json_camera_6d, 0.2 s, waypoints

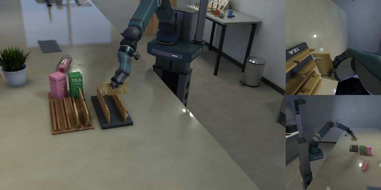R -128 -45 1192, -63 75 18, 34 48 -81, 2, tips 15 37 124, 24 55 125, 7 54 125. Base. Camera 1712, 5 -88 -48
{"arm": {"position": [-0.128, -0.045, 1.192], "rotation": [0.697, 0.449, 0.559, 0.338, 0.482, -0.808], "gripper": 0.002, "thumb": [0.015, 0.037, 0.124], "index": [0.024, 0.055, 0.125], "middle": [0.007, 0.054, 0.125]}, "base": [0.000, 0.000, 0.000]}

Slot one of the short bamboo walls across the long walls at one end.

{"arm": {"position": [-0.116, 0.008, 1.172], "rotation": [0.681, 0.445, 0.582, 0.370, 0.476, -0.798], "gripper": 0.000, "thumb": [0.015, 0.046, 0.122], "index": [0.023, 0.052, 0.124], "middle": [0.006, 0.049, 0.123]}, "base": [0.000, 0.000, -0.001]}
